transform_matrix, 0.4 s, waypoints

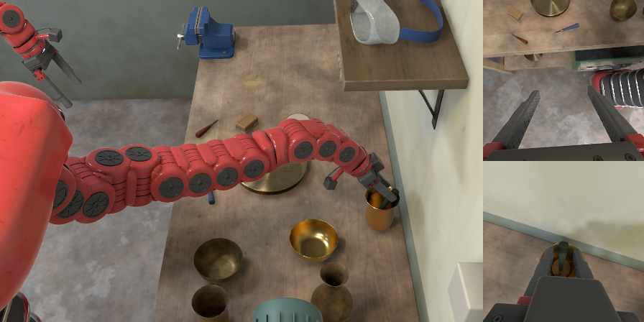R 400 -851 1004, 11 -58 -81, -98 -18 0, 32. L 594 -74 1214, -2 -39 -92, -100 4 1, 80. Camera -512 -567 2062, 70 5 -71, 0 -100 -7
right matrix: 0.140 -0.984 0.106 0.400 -0.796 -0.175 -0.579 -0.851 0.588 -0.003 -0.809 1.004; gripper: 0.032
left matrix: -0.036 -0.999 -0.024 0.594 -0.919 0.042 -0.391 -0.074 0.392 0.008 -0.920 1.214; gripper: 0.080

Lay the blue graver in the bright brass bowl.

right matrix: 0.239 -0.962 0.129 0.410 -0.785 -0.269 -0.558 -0.814 0.572 0.032 -0.820 1.054; gripper: 0.038
left matrix: -0.036 -0.999 -0.024 0.594 -0.919 0.043 -0.392 -0.073 0.393 0.008 -0.920 1.214
